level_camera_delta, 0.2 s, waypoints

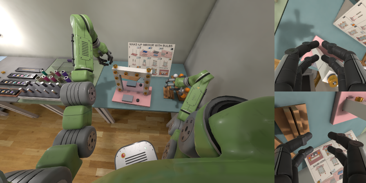R 253 571 454, -43 79 43, -86 -50 6, 33, tips 19 -25 146, 18 25 147, -18 25 147, -18 -25 147. L -206 407 540, 15 95 26, 90 -25 37, 4, tips 19 10 146, 18 -10 146, -18 -10 146, -18 10 146. Base. Camera 1469, 0 82 57, 100 0 0

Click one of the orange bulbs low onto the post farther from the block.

R549496470507490483501i500500500m500499500r500500500 L552464498508526508501t500500500i500500500m500500500r500500500 B500500500
